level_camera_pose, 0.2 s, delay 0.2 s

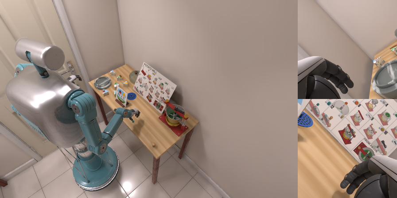R -116 1144 796, 3 100 3, 71 -5 70, 34, tips 15 22 124, 24 71 125, 6 71 125. L -636 1052 1119, 19 88 44, -35 48 -80, 41, tips 15 -19 125, 24 -75 125, 7 -75 126. Base. Camera 1211, 0 75 66, 100 0 0
R471786449503600503571495570034t500500500i500500500m500500500 L341763530519588544465548420041t500500500i500500500m500500500 B500500500

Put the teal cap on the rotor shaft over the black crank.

R468789449502600503571496570034
